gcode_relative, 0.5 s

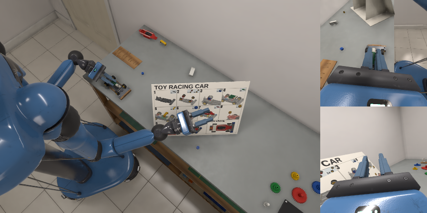R 482 -524 228, 75 -55 35, -57 -82 -6, 31. L 388 -3 70, 22 -86 -46, -95 -9 -29, 13. Base. Camera 113 -594 1002, 32 29 -90, 64 -76 -2

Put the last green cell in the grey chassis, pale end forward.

T2 G91 G1 X-3.1 Y-2.1 Z-5.8 A4.5 B0.0 C-4.0 S0.0
